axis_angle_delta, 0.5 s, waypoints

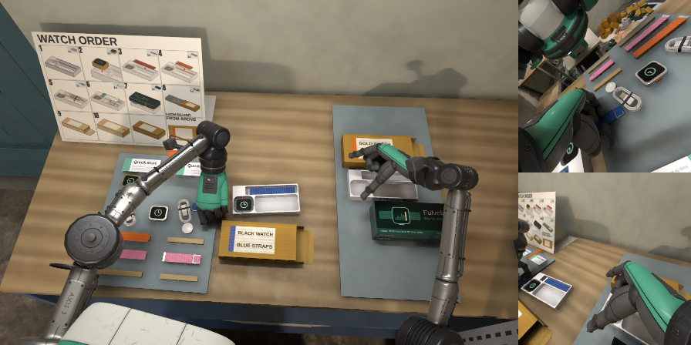R 615 -351 112, -13 63 -77, 98 20 -1, 66, tips 15 -8 124, 15 101 125, 7 43 75, -10 40 66, -22 39 60. L 550 12 4, 0 1 -100, 100 -4 0, 8, tips 17 -30 106, 18 -63 107, 7 -44 73, -10 -40 65, -21 -39 59. Base. Camera 186 -154 907, 47 4 -88, 6 -100 -2

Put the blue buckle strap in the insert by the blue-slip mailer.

right position: 0.1 0.0 0.0; gripper: 6.5; thumb: 0.0 0.0 0.0; index: 0.0 0.0 0.0; middle: 0.0 0.0 0.0; ring: 0.0 0.0 0.0; little: 0.0 0.0 0.0
left position: 0.2 -0.2 3.2; rotation: -0.15 -0.09 0.99 2.5; gripper: 0.0; thumb: 0.0 -0.2 -0.1; index: 0.1 0.4 -0.1; middle: 0.0 0.0 -0.5; ring: 0.0 0.0 -0.6; little: 0.0 -0.1 -0.5
base: 0.0 0.0 0.0
